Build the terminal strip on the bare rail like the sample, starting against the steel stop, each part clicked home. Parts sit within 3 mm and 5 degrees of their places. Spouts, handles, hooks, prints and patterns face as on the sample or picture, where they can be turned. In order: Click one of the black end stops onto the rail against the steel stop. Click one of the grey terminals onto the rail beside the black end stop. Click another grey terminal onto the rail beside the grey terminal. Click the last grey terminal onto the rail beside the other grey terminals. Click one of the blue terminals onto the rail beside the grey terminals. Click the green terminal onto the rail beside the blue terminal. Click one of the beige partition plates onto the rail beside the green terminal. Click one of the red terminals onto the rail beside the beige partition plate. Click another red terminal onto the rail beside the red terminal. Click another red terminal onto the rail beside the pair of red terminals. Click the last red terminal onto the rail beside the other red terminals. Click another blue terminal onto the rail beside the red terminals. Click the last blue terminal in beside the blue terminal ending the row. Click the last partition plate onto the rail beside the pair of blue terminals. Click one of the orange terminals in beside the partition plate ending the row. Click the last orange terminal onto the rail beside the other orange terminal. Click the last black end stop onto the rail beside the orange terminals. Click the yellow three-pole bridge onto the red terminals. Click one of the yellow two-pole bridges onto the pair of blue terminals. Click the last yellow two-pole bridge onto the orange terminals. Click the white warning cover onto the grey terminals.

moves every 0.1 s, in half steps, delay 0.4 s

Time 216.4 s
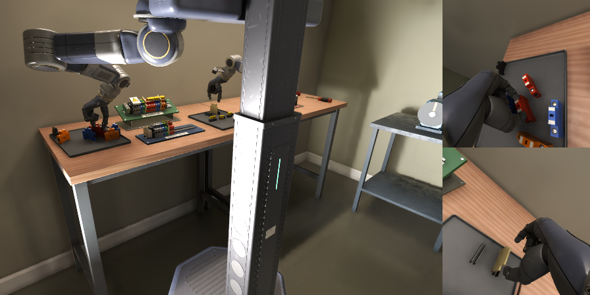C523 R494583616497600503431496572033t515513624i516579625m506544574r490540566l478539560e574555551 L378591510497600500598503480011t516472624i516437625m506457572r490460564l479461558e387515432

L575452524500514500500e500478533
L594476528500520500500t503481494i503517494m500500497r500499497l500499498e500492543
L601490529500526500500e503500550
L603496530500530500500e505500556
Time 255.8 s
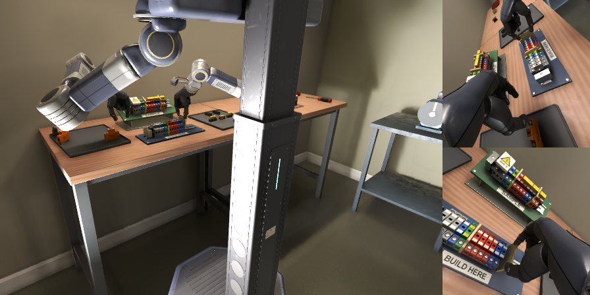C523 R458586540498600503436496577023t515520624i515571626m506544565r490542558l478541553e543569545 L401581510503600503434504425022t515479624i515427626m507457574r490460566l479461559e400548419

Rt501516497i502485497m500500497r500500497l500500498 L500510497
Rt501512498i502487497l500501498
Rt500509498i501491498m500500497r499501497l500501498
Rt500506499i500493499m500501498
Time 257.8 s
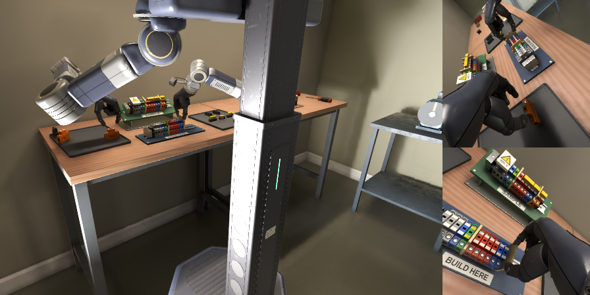C523 R458587540499600502437498578023t515520625i515572625m506544566r490542559l478541553e541569545 L392585505503600502421504439022t515479624i515427626m507457574r490460566l479461559e398546422

R503528500i500498500m500500502
R503536500t501506499i500496500
R503542500t501512499i501490499m500500499r500500499l500500499
R503544500t502519497i502484497m500500497r500500497l500500498 L500502503
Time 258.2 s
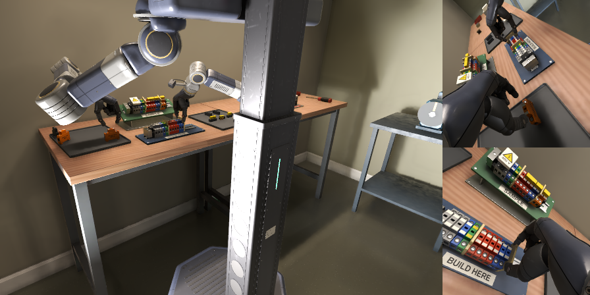C523 R457589539499600501437498578023t515520625i515572625m506544569r490541562l479539556e542570544 L392585505503600502421504439022t515479624i515427626m507457574r490460566l479461559e398546422

R503534502t503523495i504480495
R503518502m500500497r500500497l501501498e499498504
R503504500i503479495m500500497r500500497l501501498
R503492500m500500497l501501498
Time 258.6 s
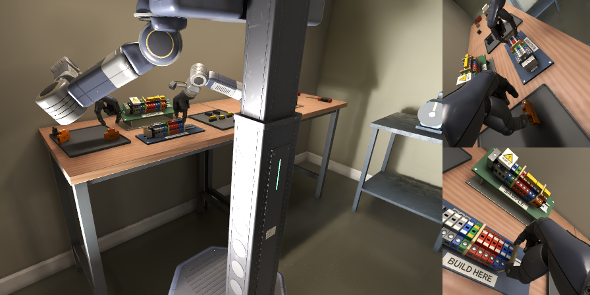C523 R457589539497600503437496578024t514519624i514571625m506543571r490541563l478540557e543570543 L393585505503600503421504439022t515479624i515427626m507457574r490460566l479461559e398546422

R504488498t502523495i502482495m500500497r500501498l500501498
R504488498t502519496i503485496m500501498r499501498l500500498
Rt501513498i502489498m500501498l500501498
Rt501509499i501492499r499501499
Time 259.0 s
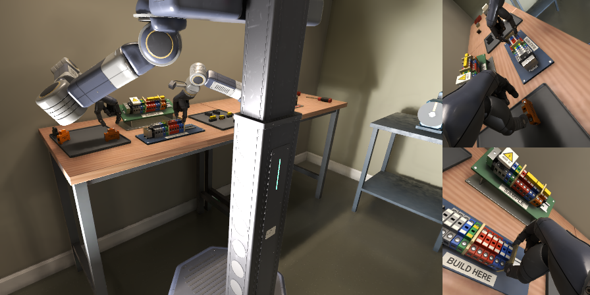C523 R457589539498600502438497578023t515519624i516570625m506544567r490541560l479540554e542570544 L392586505503600502421504439022t515479624i515427626m507457574r490460566l479461559e398546422

Rt500507499i500494499
Rt500504499i500496499 L503504500
Rt500500499i500499500m500500501r500499500l500499500 L503512500
R503492500t500499500i500501500 L504520498
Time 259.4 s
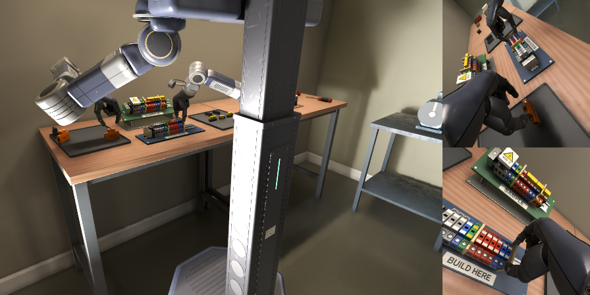C523 R457588539499600501437498578022t515520624i516570625m506544563r490542557l478541552e541570544 L392585505503600502421504439022t515479624i515427626m507457574r490460566l479461559e398546422

Rt500498500i500502500 L504526498500500503500
R503496500t500497500i501504499 L501526498t499497501i500506500
Rt500496500i500506500m500499502r500500502l501500501 L500518500
Rt500497500i500505500m500499506r500499504l501499503 L503510500t499496501i500506500
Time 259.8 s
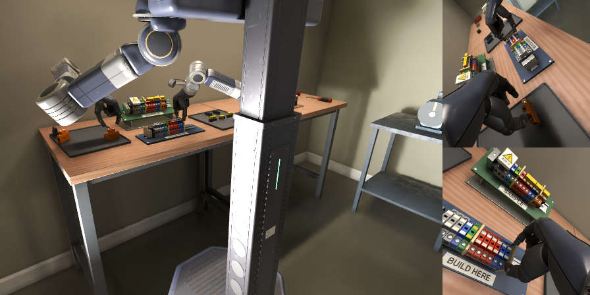C523 R457588539499600502437498578024t515519624i515571626m506545563r490542556l478542551e541570545 L392586505503600502421504439022t515479624i515427626m507457574r490460566l479461559e398547422

Rt500499500m500500506r500499507l501497504 L503504500t500495500i500504500
Rm500500506l500499505 Lt500497499i500504499
Rm500500505r500500504 Lt501490497i501511497m500500498r500500498l500500499
Rl500501503 Lt501485496i502516495m500500497r500500497l500500497
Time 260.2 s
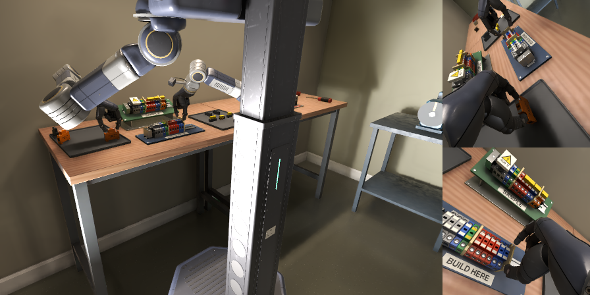C523 R457587540499600502437498578029t515516624i516575625m506544564r490541557l478541551e541569545 L392592505502600503421503439018t515477625i515431626m507457574r490460566l479461559e400549422

R501494498r500500502 L503492500t502480494i503519494m500500497
R501482498m500500501r500500502 L503480500t502479494i503520493m500500497r500500497l501500497
R509464504l501500501 L503464500m500500497r500500497e487480500
R520448517 L501448498t502481494i503517494m500500497l501499498
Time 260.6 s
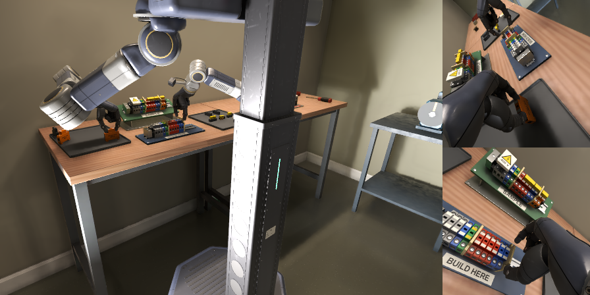C523 R457587539499600502437498578031t515515624i515578626m506544572r490540564l478539557e541569545 L392592505502600502421503439012t515473624i515436625m507457574r490460566l479461559e400549422

R538450536500498500500t500509500i499492500l501499501 L503438500t502484495i503515495m500500497r500500497l500500498
R558464559t500512500i499488500e559492512 L504434501t501487496i502512496m500500497l500500498
R572480574t500508500i500492500e584498498 L512436504500496500500t501489497i501511497m500500497r500499497l500500498
R578492579502498501500t501506499i501494499m500500499r500500499l500500499e594502481 L521438508500490500500m500500497l500499498
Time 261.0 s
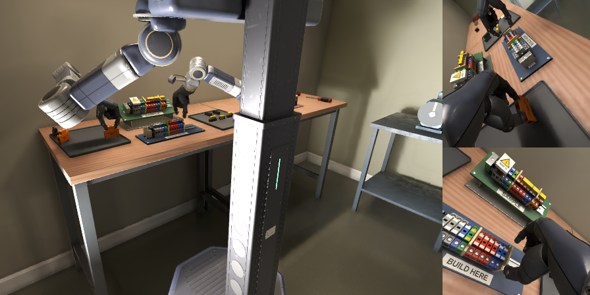C523 R458583540499600502437498578031t515515624i515578626m506543574r490540566l478540559e539568546 L392588505502600502421503439010t515472624i515437625m507457570r490460562l479461555e399547422

R578498579t500501500i500497500m499500500r501500500l500501500e594504468 L532448514500482500500r500499498
R577500578500498500500i500497500r501500500l500501500e585500467 L543462520500472500500i502511497m500499498l500499499
R577500578500498500500t501507499i501490498m500500499r500500499l500500499 L551476526500464500500t501490498i502510497r499499499l500499499
R578500579502498501500t500502500i500499500m500500501r499500500l500499500 L557488528501462498500r499499499e506508492
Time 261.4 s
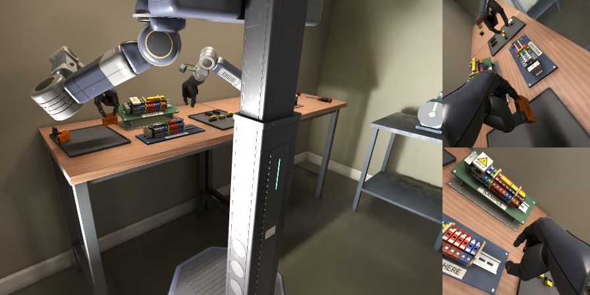C523 R468575552499600502437498577017t515524624i515569626m506543574r490540566l479539560e550566548 L393575506502600503422503438011t515472624i515437625m507457566r490460559l479460553e396542422

R578500579502496501500 L558494529501460498500m500499499
R577500578i499505501m500500501r500500501l500500501 L558496529500460500500r500499499
R575500577 L558498529500462500500
R572502574500498500500e536482492 L558500529501462498500
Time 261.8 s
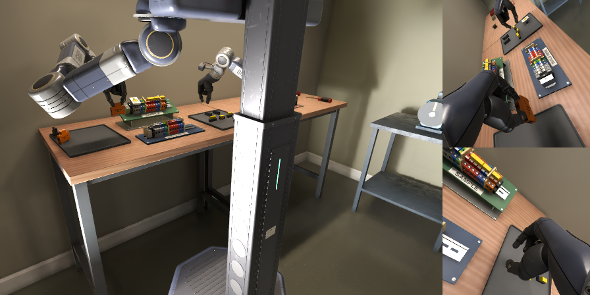C523 R485575569498600502435498576012t515527624i516564625m506543574r491540566l479540559e569567541 L401566510501600503436503424011t515472624i515436625m507456563r490459557l478459551e396541420

R562506564e529484495 L557500528501460498500
R550512550e519492492 L557498528500460500500
R533516533502500501500e510500490 L557498528500460500500
R518518516 L557500528501460498500
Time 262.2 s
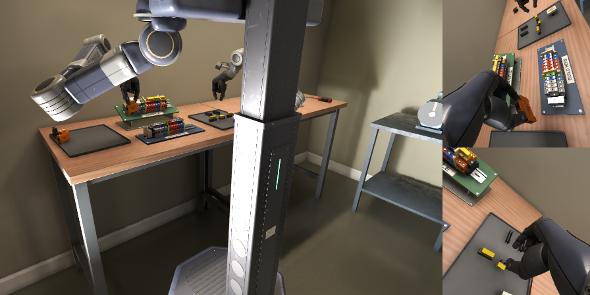C523 R502575586498600502434497575011t515528624i515565625m506543575r490540566l479539560e579565534 L414566517500600503460503408012t515473624i516436625m507455562r490458556l478459551e397543421

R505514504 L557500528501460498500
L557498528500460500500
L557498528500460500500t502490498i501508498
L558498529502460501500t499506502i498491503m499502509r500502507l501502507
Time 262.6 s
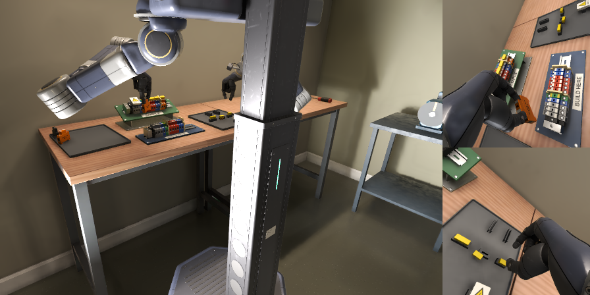C523 R512577598497600502433497574012t515528624i515565625m506543574r490540566l479539560e584563533 L426566523500600503489503401012t515473624i516436625m507455562r490457556l478459551e396544428

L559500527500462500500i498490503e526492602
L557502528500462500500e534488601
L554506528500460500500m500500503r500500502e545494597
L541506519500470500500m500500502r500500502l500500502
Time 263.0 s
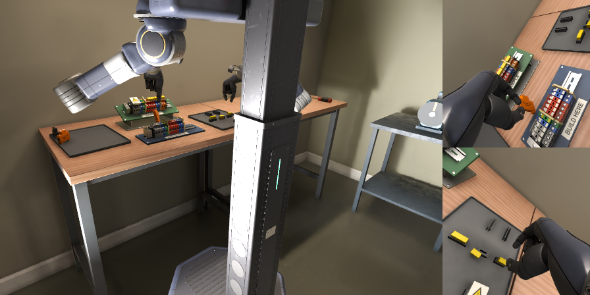C523 R513579599497600502433496574012t515528624i515565625m506543574r490540566l479539560e584564531 L438566530499600503519503402000t516463622i517445623m507455562r490457556l478459551e397544446

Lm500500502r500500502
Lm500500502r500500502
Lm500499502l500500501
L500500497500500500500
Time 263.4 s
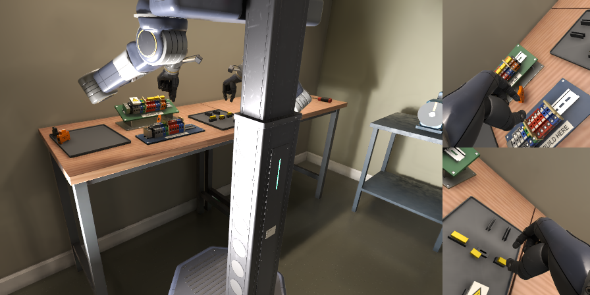C523 R513579599497600502433496574012t515528624i515565625m506543574r490540566l479539560e584564531 L451566537498600503546503411010t515471625i515435626m506457571r490459563l479461557e405543468

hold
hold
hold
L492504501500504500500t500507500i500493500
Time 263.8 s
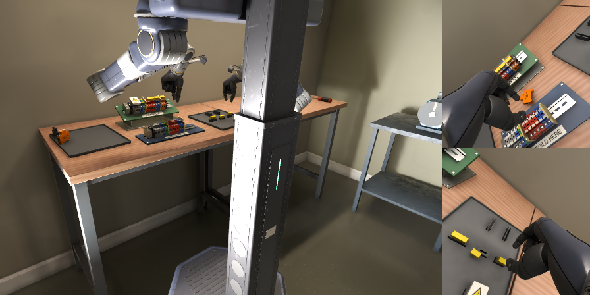C523 R513579599497600502433496574012t515528624i515565625m506543574r490540566l479539560e584564531 L453567537498600502551503414010t515471625i515435626m506457573r490459565l479461559e407543471

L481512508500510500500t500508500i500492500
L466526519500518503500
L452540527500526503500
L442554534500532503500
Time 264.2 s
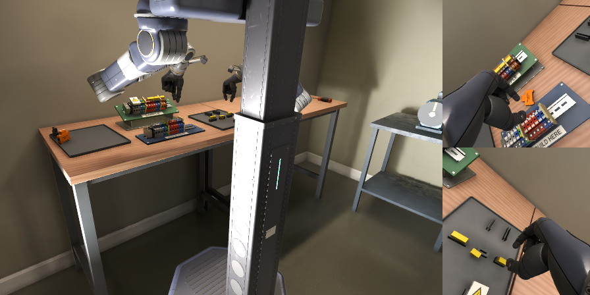C523 R513579599497600502433496574012t515528624i515565625m506543574r490540566l479539560e584564531 L453567538498600502551503414011t515471625i515435626m506456574r490459566l479461560e407543471

L437562537500536503500e478506446
L442568534500532503500e485504456
L451570528500526503500e494510468
L470566517502518501500e501516478
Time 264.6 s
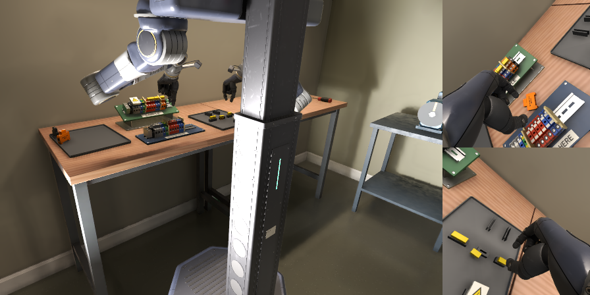C523 R513579599497600502433496574012t515528624i515565625m506543574r490540566l479539560e584564531 L446573542496600502540503408022t515479625i515427626m506456574r490459566l479461560e404545464

L484554508502510501500e505516486
L493536502
L498522499
L500510497
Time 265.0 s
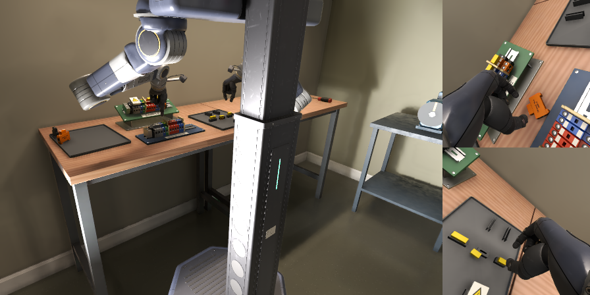C523 R513579599497600502433496574012t515528624i515565625m506543574r490540566l479539560e584563531 L434587550495600502517503402022t515479625i515427626m506456574r490459566l479461560e401546455

hold
hold
hold
hold
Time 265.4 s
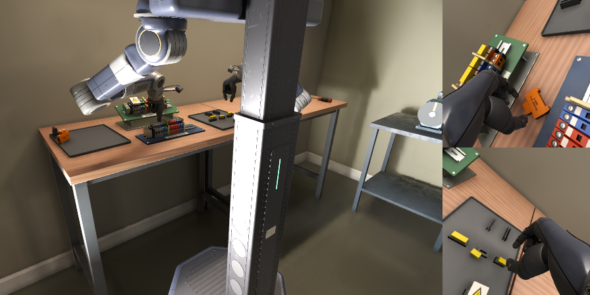C523 R513579599497600502433496574012t515528624i515565625m506543574r490540566l479539560e584564531 L431596551494600503513503401022t515479625i515427626m506456574r490459566l479461560e402549453

hold
L500498497
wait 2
L500508497
L500516497
L500522497
L501524498
L501520498
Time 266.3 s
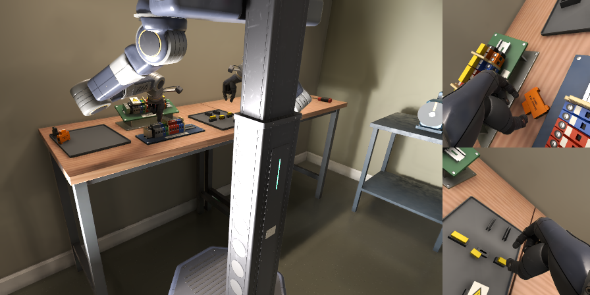C523 R513579599497600502433496574012t515528624i515565625m506543574r490540566l479539560e584564531 L431597551494600503513504401022t515479625i515427626m506456574r490459566l479461560e402549453

L501512498
L500504497
hold
Lt501495500i500505500
